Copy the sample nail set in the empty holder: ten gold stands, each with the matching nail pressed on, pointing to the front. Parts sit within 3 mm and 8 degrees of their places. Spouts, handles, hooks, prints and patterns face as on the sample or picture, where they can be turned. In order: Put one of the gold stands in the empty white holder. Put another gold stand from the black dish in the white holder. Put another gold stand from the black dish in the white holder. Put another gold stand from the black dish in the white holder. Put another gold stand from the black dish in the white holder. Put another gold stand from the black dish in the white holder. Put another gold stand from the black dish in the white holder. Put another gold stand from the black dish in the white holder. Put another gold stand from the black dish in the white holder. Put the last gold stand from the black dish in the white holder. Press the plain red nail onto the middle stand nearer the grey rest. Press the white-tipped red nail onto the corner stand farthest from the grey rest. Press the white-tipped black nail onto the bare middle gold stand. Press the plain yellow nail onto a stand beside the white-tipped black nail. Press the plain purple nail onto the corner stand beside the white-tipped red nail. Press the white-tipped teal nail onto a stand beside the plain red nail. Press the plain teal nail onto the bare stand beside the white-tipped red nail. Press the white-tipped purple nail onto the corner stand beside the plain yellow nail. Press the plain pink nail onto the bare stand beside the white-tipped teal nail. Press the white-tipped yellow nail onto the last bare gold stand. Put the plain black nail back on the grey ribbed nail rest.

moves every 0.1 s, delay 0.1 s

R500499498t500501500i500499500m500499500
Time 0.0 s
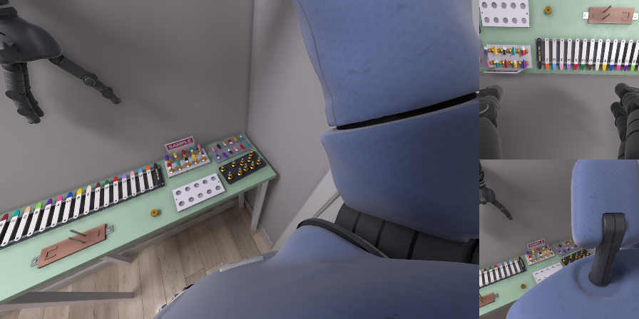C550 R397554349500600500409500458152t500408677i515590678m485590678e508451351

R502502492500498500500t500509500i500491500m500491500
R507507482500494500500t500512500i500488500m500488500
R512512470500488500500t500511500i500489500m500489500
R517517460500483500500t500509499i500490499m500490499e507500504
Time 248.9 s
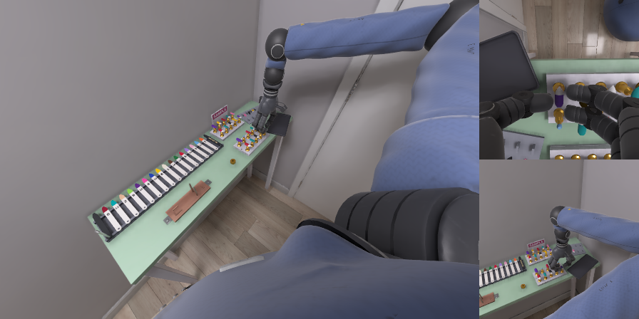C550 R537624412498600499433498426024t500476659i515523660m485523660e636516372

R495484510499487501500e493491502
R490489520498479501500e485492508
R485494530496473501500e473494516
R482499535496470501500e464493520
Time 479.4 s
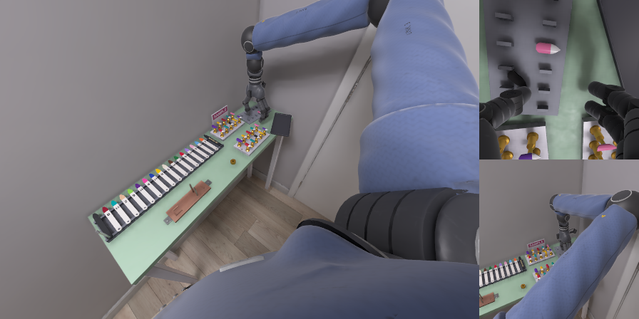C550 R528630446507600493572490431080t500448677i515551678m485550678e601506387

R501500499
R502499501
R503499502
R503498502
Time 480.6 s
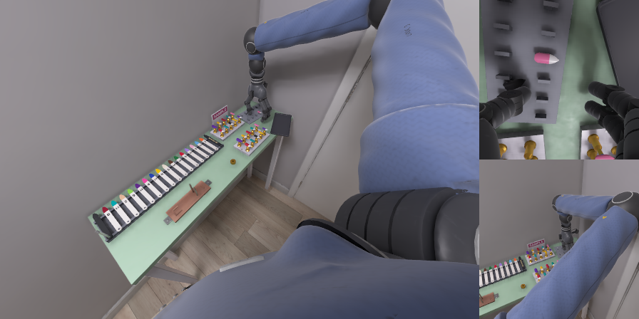C550 R531631448507599493572490432080t500448677i515551678m485550678e602507387

R497494500500504500500
R496494502500506500500e493498502
R494495505500508500500e490501504
R493496507500508500500e490504505
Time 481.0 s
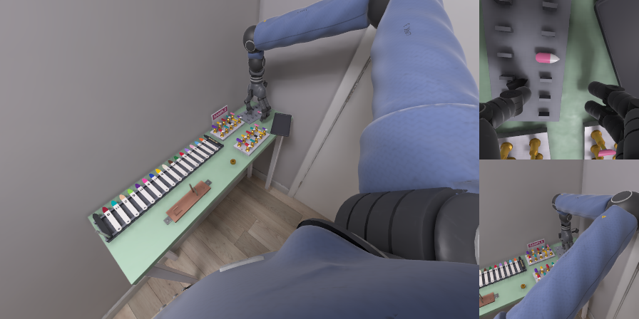C550 R529629450507599492566490426080t500448677i515551678m485550678e600506388

R493498507500508500500
R491499506500507500500
R491500504500506500500
R495500502
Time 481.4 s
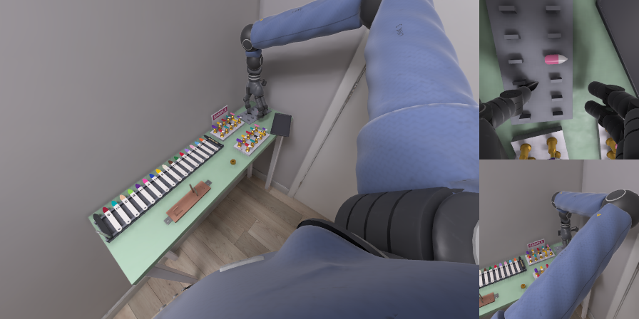C550 R526630453506599491559489420080t500448677i515551678m485550678e596507389

R498499500501501500500
hold
hold
R503497496500499500500
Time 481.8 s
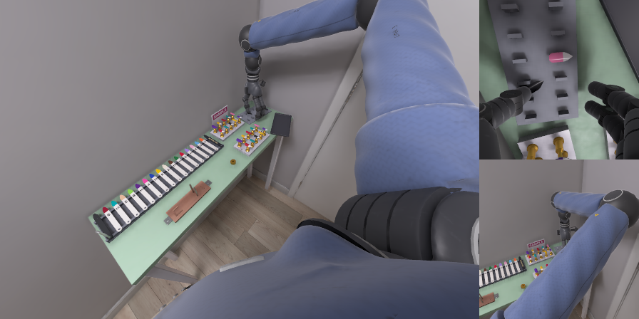C550 R525630453506600492557490418080t500448677i515551678m485550678e596508389

R507497493
R510497492500498500500
R512498492500497500500
R514499495
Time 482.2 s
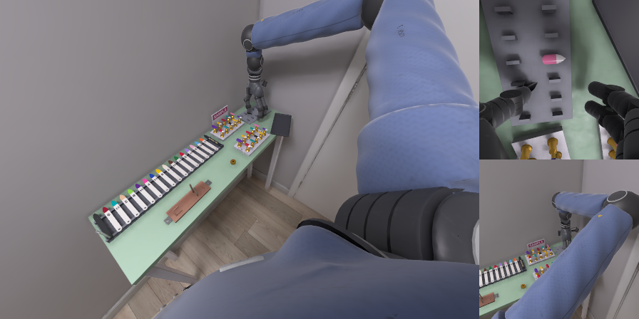C550 R528629451506600492559490420080t500448677i515551678m485550678e601507388

R514499499500498500500
R512500501499497499500
R509501502499498498500
R505501501498499498500
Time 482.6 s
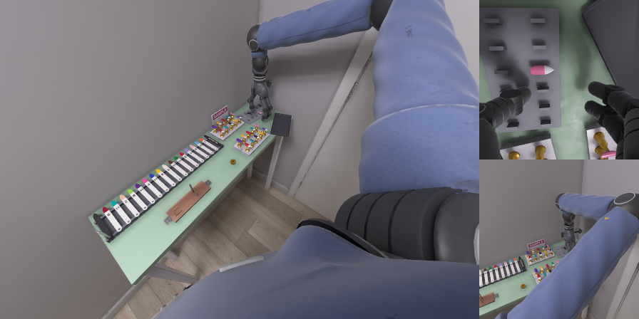C550 R534630451507599491562489422080t500448677i515551678m485550678e603508387

R501500500
R499499498499500499500
R498499497
R497499496
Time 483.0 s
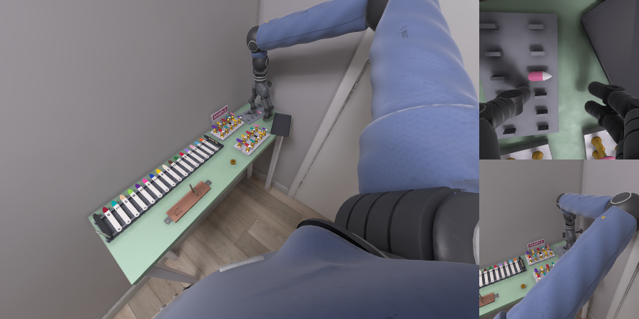C550 R535631451508599489562486423080t500448677i515551678m485550678e601508388

R497498496
R497498497
R497498497
hold
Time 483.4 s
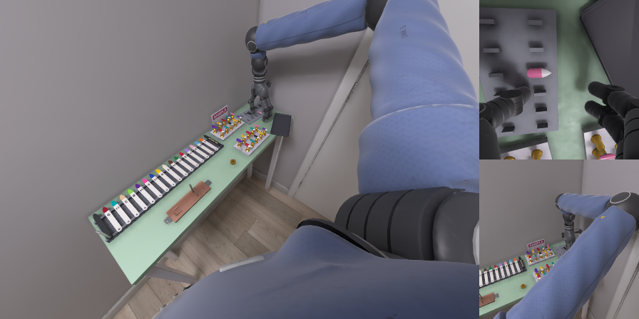C550 R534631451509599489562486423080t500448677i515551678m485550678e601508388

R498498497
hold
R500498499
R500496500501499501500
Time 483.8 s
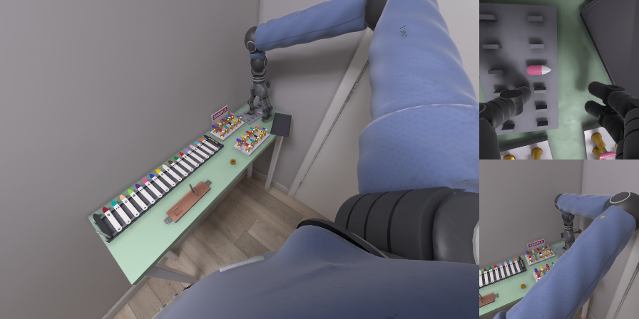C550 R533631450509599489562486423080t500448677i515551678m485550678e601508388

R499494500502498501500
R494494499502498501500
R489496500502498501500
R487498503501498501500e488500504
